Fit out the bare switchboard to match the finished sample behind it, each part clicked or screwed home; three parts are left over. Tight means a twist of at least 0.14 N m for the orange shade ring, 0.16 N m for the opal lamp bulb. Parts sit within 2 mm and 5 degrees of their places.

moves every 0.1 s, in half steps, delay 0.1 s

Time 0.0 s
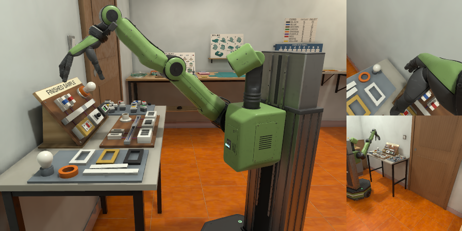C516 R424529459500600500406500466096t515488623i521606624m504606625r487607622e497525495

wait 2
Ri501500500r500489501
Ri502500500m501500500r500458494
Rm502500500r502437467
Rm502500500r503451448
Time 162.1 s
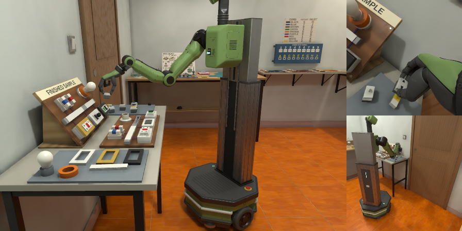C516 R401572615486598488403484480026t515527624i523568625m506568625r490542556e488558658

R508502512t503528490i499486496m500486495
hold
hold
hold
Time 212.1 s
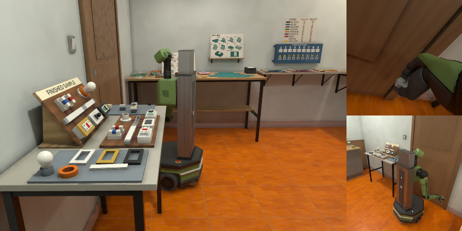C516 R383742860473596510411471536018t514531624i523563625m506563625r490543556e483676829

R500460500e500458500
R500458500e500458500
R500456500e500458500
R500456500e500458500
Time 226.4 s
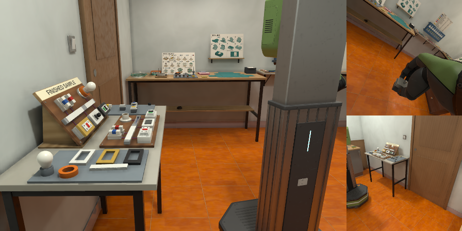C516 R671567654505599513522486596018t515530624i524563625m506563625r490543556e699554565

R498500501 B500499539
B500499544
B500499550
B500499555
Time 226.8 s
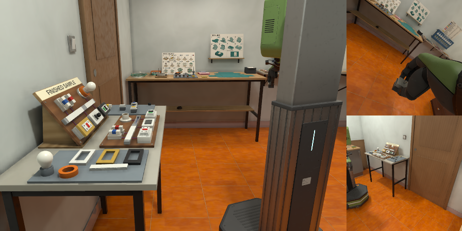C516 R655567659503599514510486598018t515530624i524563625m506563625r490543556e693554573

R497500499500498500500i497485495m500490496 B500499559
B501499563
B501499567
B500499572
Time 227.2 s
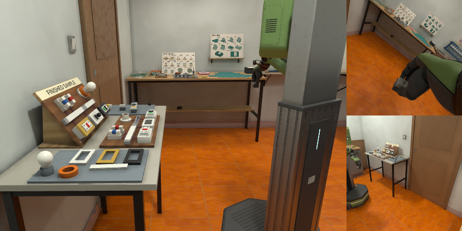C516 R630567662501599514491486599018t515530624i523563625m507563625r490543556e684554585

B500499575
B501499577
B501499580
B501499583
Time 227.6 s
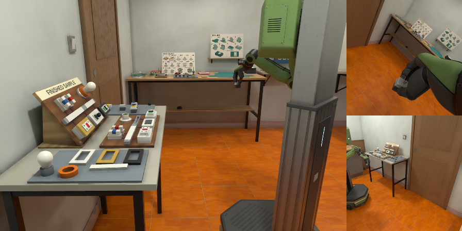C516 R599567659497599514469486594018t515530624i523563625m507563625r490543556e670554596

B501499583
B501499584
B501499585
B501499585
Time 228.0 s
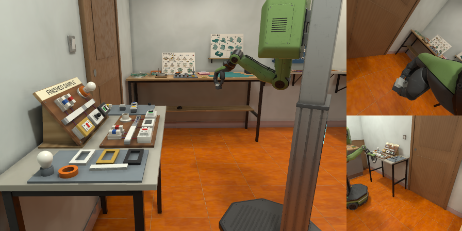C516 R566567648494599513446486583018t515530624i523563625m507563625r490543556e651554605

B501499584
B501499583
B501499581
B501499579
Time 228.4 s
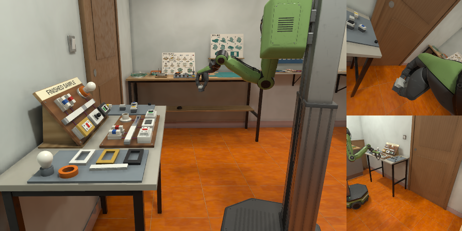C516 R538567629491599511427486567018t515530624i523563625m507563625r490543556e630554609

B501499576
B501498574
B501498570
B501498566
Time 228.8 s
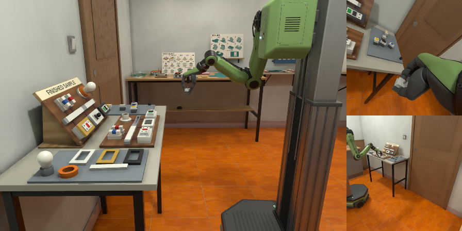C516 R517567606489599509413486548018t515530624i523563625m507563625r490543556e611554608

B501498562
B501498557
B502498552
B501498547
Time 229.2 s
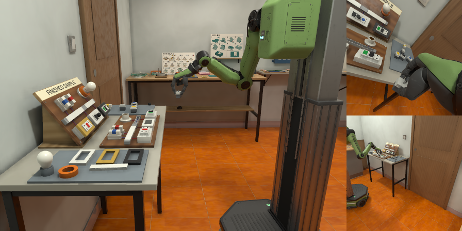C516 R504567585487599506406486531018t515530624i523563625m507563625r490543556e596554603

B501498542
R501500502 B501498536
B501498530
B500498524
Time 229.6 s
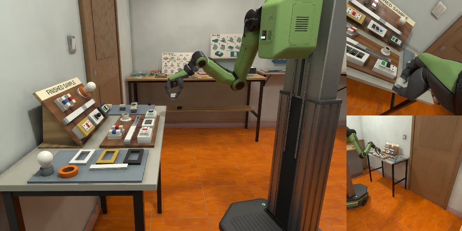C516 R498567570486599505403486520018t515530624i523563625m507563625r490543556e586554599

B500498517
R501498502500500500500 B500498510
hold
hold
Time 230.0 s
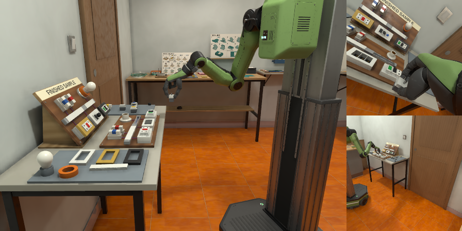C516 R496567564486599504402486515018t515530624i523563625m507563625r490543556e582554597

hold
R481502525506504501500 B500500500
R458504553511510502500
R441508577511516502500
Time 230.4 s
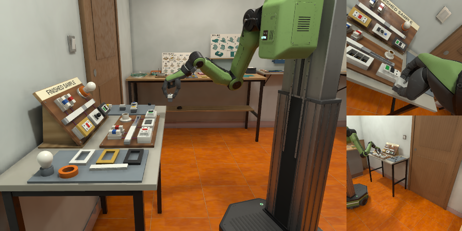C516 R493567568486599508403485517018t515530624i523563625m507563625r490543556e581553598

R430508589509520503500
R426508597508524504500
R422508599505528504500
R421508597499532506500
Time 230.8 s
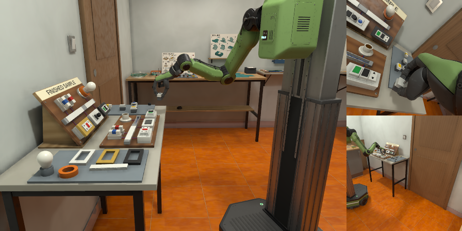C516 R478570588486598516407481532018t515530624i523563625m507563625r490543556e572547606

R420510596495534506500
R427520588492532506500
R440532575489528505500
R465548548489516502500
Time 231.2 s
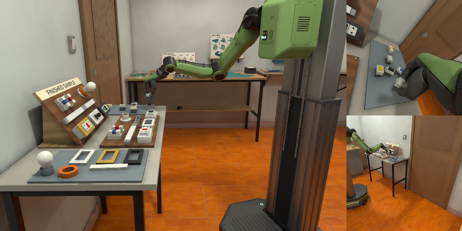C516 R461574607487598514418481554018t515530624i523563625m507563625r490543556e561542606

R487560523493504500500
R500558510496500501500
R503546505496498501500
R503532501
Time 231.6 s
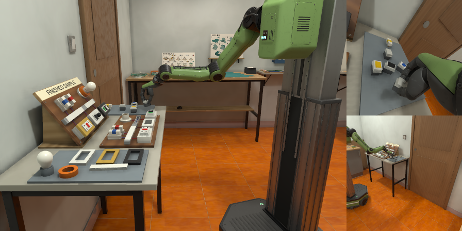C516 R458586611488599510420484558018t515530624i523563625m507563625r490543556e558542603

R502524499
R500512500498500501500
hold
R500500500500500500500
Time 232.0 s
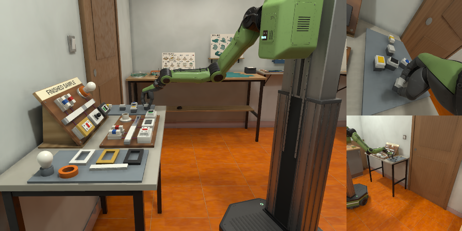C516 R458590611487599508420485558018t515530624i523563625m507563625r490543556e558543602

R502500499
Ri498486495
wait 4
Rt501512497i499493498m499495499
Rt500499500i500499500m500499500
